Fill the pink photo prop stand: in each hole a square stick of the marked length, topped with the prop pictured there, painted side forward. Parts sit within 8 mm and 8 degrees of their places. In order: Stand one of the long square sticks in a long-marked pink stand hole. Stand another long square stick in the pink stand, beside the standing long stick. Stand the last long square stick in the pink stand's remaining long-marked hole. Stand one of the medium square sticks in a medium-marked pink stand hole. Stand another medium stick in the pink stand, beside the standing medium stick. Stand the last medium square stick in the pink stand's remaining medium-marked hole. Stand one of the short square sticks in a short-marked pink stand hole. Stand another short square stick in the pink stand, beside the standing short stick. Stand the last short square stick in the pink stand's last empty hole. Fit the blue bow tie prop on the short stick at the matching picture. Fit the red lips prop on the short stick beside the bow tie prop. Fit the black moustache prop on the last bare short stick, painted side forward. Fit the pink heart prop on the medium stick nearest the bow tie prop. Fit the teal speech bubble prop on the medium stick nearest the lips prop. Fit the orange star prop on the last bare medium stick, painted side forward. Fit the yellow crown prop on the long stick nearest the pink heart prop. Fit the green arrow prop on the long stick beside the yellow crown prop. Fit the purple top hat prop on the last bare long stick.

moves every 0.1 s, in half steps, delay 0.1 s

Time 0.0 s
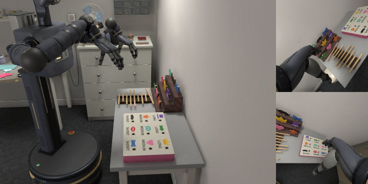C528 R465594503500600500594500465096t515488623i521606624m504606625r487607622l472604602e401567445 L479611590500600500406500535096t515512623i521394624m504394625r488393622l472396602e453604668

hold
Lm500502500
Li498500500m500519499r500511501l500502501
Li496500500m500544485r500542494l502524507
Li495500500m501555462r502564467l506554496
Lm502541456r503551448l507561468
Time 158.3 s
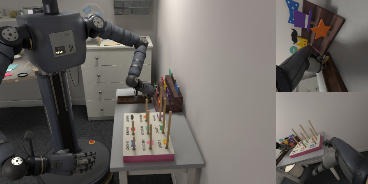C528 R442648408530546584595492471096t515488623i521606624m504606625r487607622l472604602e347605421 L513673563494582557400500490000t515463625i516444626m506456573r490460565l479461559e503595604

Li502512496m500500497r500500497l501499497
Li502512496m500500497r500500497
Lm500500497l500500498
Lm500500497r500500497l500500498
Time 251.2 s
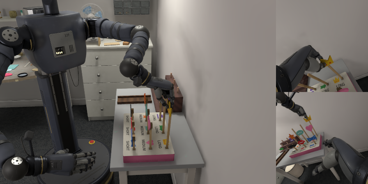C528 R442648408530546584595492471096t515488623i521606624m504606625r487607622l472604602e347605421 L529614439528596496404528492000t515459624i516445626m506455563r489457556l478459551e501562519

L498514500
L498518500500500500500
L500520500498500498500
L496520500
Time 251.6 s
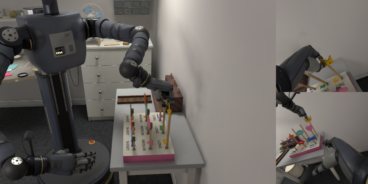C528 R442648408530546584595492471096t515488623i521606624m504606625r487607622l472604602e347605421 L529616439528596495404528492000t515459624i516445626m506455563r489457556l478459551e501563519

L494518501
L494514501
hold
hold
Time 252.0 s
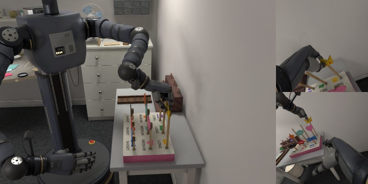C528 R442648409530546584595492471096t515488623i521606624m504606625r487607622l472604602e347605421 L528617439530595494405529491000t515459624i516444626m506455563r489457556l478459551e501564519

hold
hold
L506508501
L510502501t501493498i501507498e500490498
L510500501t500498499i500502499e500490498
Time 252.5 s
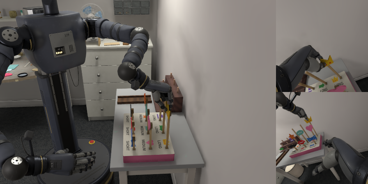C528 R442648409530546584595492471096t515488623i521606624m504606625r487607622l472604602e347605421 L528617439529595494405529491000t515459624i516444626m506455563r489457556l478459551e501564519

L506500501t500501500i500499500
L502498502t500502500i500498500
L500496500t500503500i500497500
L500494500t500504500i499496500
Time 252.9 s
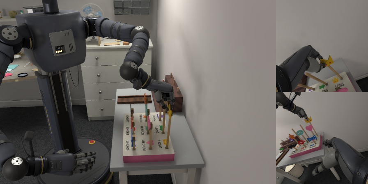C528 R442648408530546584595492471096t515488623i521606624m504606625r487607622l472604602e348604422 L529617439529596495404528492000t515461624i516443626m506455563r489457556l478459551e501563519

L498494500t500506500i499496500m500502503r500502503l500501502
L496492500m500503505r500501503l501502505
L494490501m500501507r500502506l500501504
L496484500502500504500r500500504
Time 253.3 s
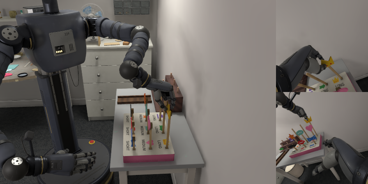C528 R442648408530546584595492471096t515488623i521606624m504606625r487607622l472604602e348604422 L529616439529596495404528491004t515467624i515439626m506458567r490458559l478460554e501562519

L498474500507500507500m500500504r500500502l500500502
L498458498509502509500m500500502r500500502
L498448502509504509500t500503500i500497499m500500502r500500502l501500502
L498460520t500504500i500496499m500500502
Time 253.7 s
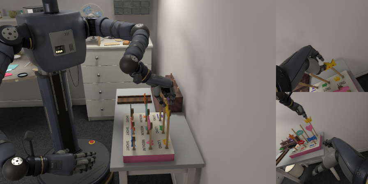C528 R442648408530546584595492471096t515488623i521606624m504606625r487607622l472604602e348604422 L528609439524597499403523494005t515468624i515438626m507457572r490459563l478460557e501558519

L497480540502500504500t500504500m500500502r500500502l501500502
L498498568502500502500m500499502e537488557
L496504591502500498500
L495506603r500501501l500501501
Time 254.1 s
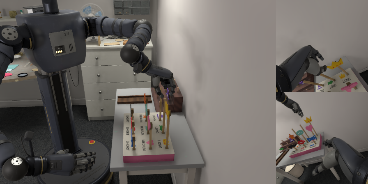C528 R442648408529546584595492471096t515488623i521606624m504606625r487607622l472604602e347605422 L527605451522598501403522495011t515472624i515434625m507457574r490459565l479460559e509555531

L495506607500500498500
L497510611500500498500e534498593
L497514611
L501518608502500498500
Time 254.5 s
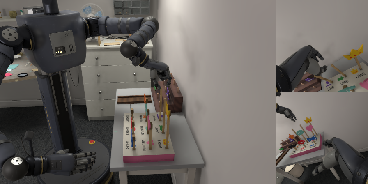C528 R442648408529546584595492471096t515488623i521606624m504606625r487607622l472604602e347605422 L526607474524597500403524495012t515472624i515434625m507456574r490460566l478461560e517555551

L505520608
L507524608502498498500
L509528606e502508600
L513532603500500498500e495504605
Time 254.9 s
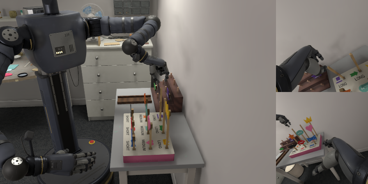C528 R442648408530546584595492471096t515488623i521606624m504606625r487607622l472604602e347605422 L527611495526597501403526495012t515472624i515434625m507456574r490460566l478461560e519558568

L515532603500500496500
L515534603
L515534601502500498500
L515536601
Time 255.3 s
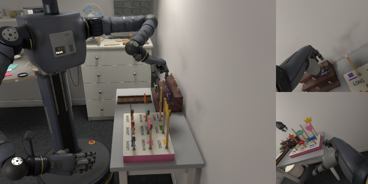C528 R442648408530546584595492471096t515488623i521606624m504606625r487607622l472604602e347605422 L530618518528596501404528495012t515472624i515434625m507456574r490460566l478461560e516560591

L511538601500500498500
L507538602500500496500
L504540600
L502544598
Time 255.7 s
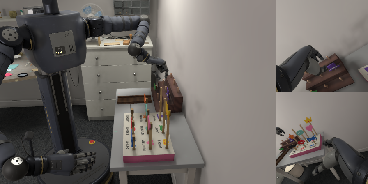C528 R442648408530546584595492471096t515488623i521606624m504606625r487607622l472604602e347605422 L533627543530595501405530495012t515472624i515434625m507456574r490460566l478461560e501563620

L498548598500500498500
L494550597500500496500
L490550595e436490554
L488552593502498498500
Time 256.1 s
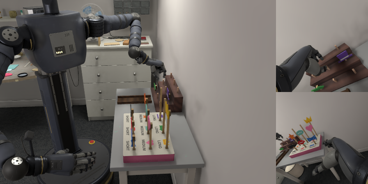C528 R442648408530546584595492471096t515488623i521606624m504606625r487607622l472604602e347605422 L532638564532595501405532496012t515472624i515434625m507456574r490460566l478461560e486561635

L486554594e458476530
L486556594500500496500e475470516
L485556590e490472505
L488556575e513480491
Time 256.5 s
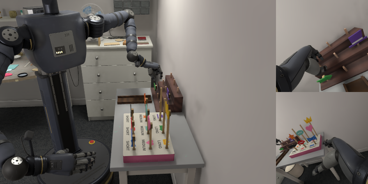C528 R442648408530546584595492471096t515488623i521606624m504606625r487607622l472604602e347605422 L530648583533594501406533495012t515472624i515434625m507456574r490460566l478461560e480557639

L493552555e528498480
L497542530e532508477
L499530510500500498500e528516480
L500514500e517508489
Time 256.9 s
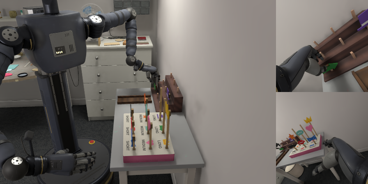C528 R442648408530546584595492471096t515488623i521606624m504606625r487607622l472604602e347605422 L528660595534594501406534495012t515472624i515434625m507456574r490460566l478461560e486556635

L500504500e506504496
hold
hold
hold
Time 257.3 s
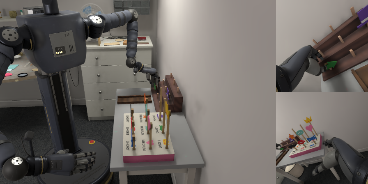C528 R442648408530546584595492471096t515488623i521606624m504606625r487607622l472604602e347605422 L528661595535594501406535495012t515472624i515434625m507456574r490460566l478461560e487557635

hold
L500510500
L498520500502500502500
L500526500
L500524500
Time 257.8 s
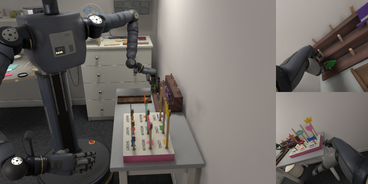C528 R442648408530546584595492471096t515488623i521606624m504606625r487607622l472604602e347605422 L528664595534594502406534496011t515472624i515434625m507456574r490460566l478461560e490559633

L500514500
Li499498501
hold
Lt500496500i499501501
Lt500495500i500503500
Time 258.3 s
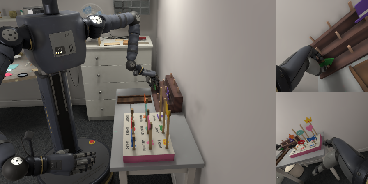C528 R442648408530546584595492471096t515488623i521606624m504606625r487607622l472604602e347605422 L527667595534594502406534496011t515472624i515436625m507456574r490460566l478461560e491560631

Lt500495500i500505500
Lt500495500i501505500
L500500500t500497499i500503499
Lt501492497i501508497m500500498r500500498l501499498
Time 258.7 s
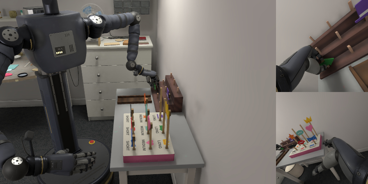C528 R442648408530546584595492471096t515488623i521606624m504606625r487607622l472604602e347605422 L528667595534594502406534496005t515468625i515438626m507456575r490460566l478461560e491560631

Lt501486495i502514495m500500497r500500497
Lt502485495i503515495m500500497l501499497
Lt502485495m500500497r500500497
Lm500500497r500500497l501500498
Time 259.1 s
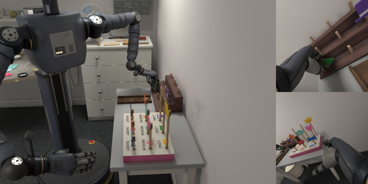C528 R442648408530546584595492471096t515488623i521606624m504606625r487607622l472604602e347605422 L528667595534594502406534496004t515467624i516440625m507456572r490460563l479460558e491560631

Lm500500497l500500498
Lm500500497r500500497l500500498
hold
L500498500m500500497r500499497l500499498
L500488500
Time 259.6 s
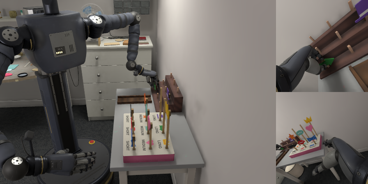C528 R442648408530546584595492471096t515488623i521606624m504606625r487607622l472604602e347605422 L528667595534594502406534496003t515466624i517439625m507456567r490460559l479460554e491560631

L500476500m500500497r500499498l500499498
L500460500e479470514
L500448498m500499498r500499498l500499498e470464521
L501446486
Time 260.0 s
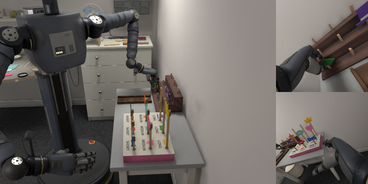C528 R442648408530546584595492471096t515488623i521606624m504606625r487607622l472604602e347605422 L528662595534594502406534495003t515466624i517440625m507456564r490459557l478459552e488556634

L505448469
L507454443
L511456419500500502500
L514456406
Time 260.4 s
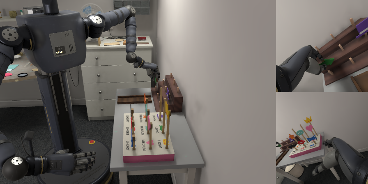C528 R442648409530546584595492471096t515488623i521606624m504606625r487607622l472604602e347605422 L528651588534594502406534496004t515466624i517440625m507455563r490458556l478458551e483552637

L514454404500500502500
L512454403
L512452403500500502500
L514452402
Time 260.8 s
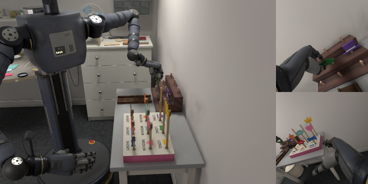C528 R442648408530546584595492471096t515488623i521606624m504606625r487607622l472604602e347605422 L532639565532595502405532496004t515466624i517440625m507455563r490458556l478458551e493560630

L514452404498500502500
L514452404
L514452402500500502500
L516452402
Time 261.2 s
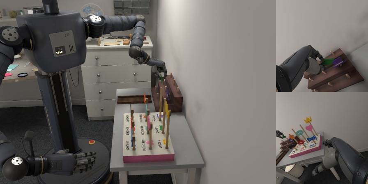C528 R442648408530546584595492471096t515488623i521606624m504606625r487607622l472604602e347605422 L535628544530595502405530495004t515466624i517440625m507455563r490458556l478458551e504567616

L516452402500500502500e549514416
L514454404t503486496i501514495m500500499r500499500e545504410
L512454403
L506458401500500502500
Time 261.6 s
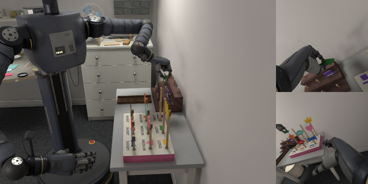C528 R442648408529546584595492471096t515488623i521606624m504606625r487607622l472604602e347605422 L537619525529596502404529495004t515466624i516440625m507455563r490458556l478458551e512569602

L502462400
L495470396498500502500
L487476395
L479482395500502502500e505494393
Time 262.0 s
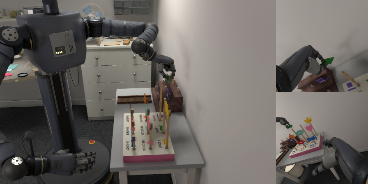C528 R442648408530546584595492471096t515488623i521606624m504606625r487607622l472604602e347605422 L538611502527596502404527495004t517466624i516440625m507455563r490457556l478458551e518570579

L473490398
L469492398500500502500
L470496404
L475506422498500500500
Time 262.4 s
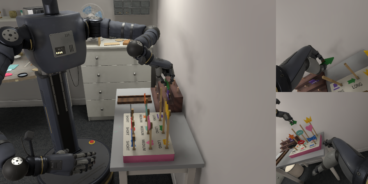C528 R442648408530546584595492471096t515488623i521606624m504606625r487607622l472604602e347605421 L531608477525597502403525495004t517466624i516440625m507455562r490457556l478458551e516570550

L481514443t500485495
L489520469e490504471
L497524490
L500516500
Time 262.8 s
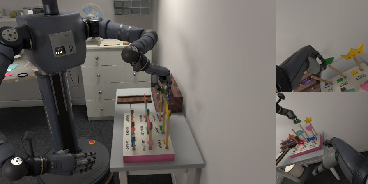C528 R442648408530546584595492471096t515488623i521606624m504606625r487607622l472604602e347605422 L528612466525597502403525495004t516466624i516440625m507455562r490457556l478458551e513571542

hold
L500498500500500502500
hold
hold
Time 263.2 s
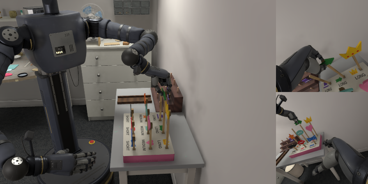C528 R442648408530546584595492471096t515488623i521606624m504606625r487607622l472604602e347605422 L528613466524597502403525495004t516466624i516440625m507455562r490457556l478458551e513572542

L500500500
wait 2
L500502500498502502500
L500504502498502504500
L502506502499504508500
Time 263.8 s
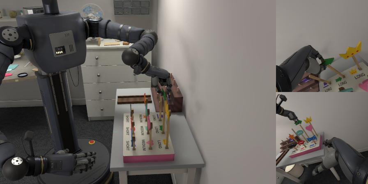C528 R442648408530546584595492471096t515488623i521606624m504606625r487607622l472604602e347605422 L528613466523597501403523496004t516466624i516440625m507455562r490457556l478458551e513572543

L502508502497504510500
L502510502
L500514502500500504500
L500516500500500502500
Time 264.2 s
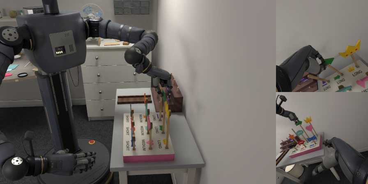C528 R442648408530546584595492471096t515488623i521606624m504606625r487607622l472604602e347605422 L528615466518598499402518497004t516466624i516440625m507455562r490457556l478458551e514573544

L500512500
L500508500
hold
hold
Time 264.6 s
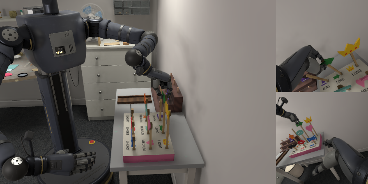C528 R442648408530546584595492471096t515488623i521606624m504606625r487607622l472604602e347605422 L528617466518598499402518497004t516466624i516440625m507455562r490457556l478458551e514574545

hold
hold
L504508502502500504500
L508514501503500508500
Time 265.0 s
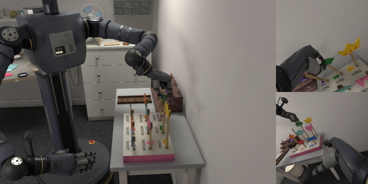C528 R442648408530546584595492471096t515488623i521606624m504606625r487607622l472604602e347605422 L528618466517598500402517497004t516466624i516440625m507455562r490457556l478458551e514574545

L510516501503500510500
L506516501503500510500
L500516500
L496516500
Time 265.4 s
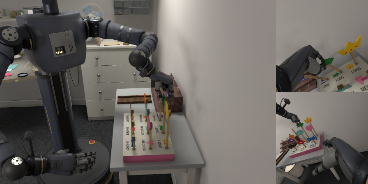C528 R442648408530546584595492471096t515488623i521606624m504606625r487607622l472604602e347605422 L529621466511599501401511498003t515466624i516440625m507455562r490457556l478458551e514575545

L494514501
hold
hold
hold
hold
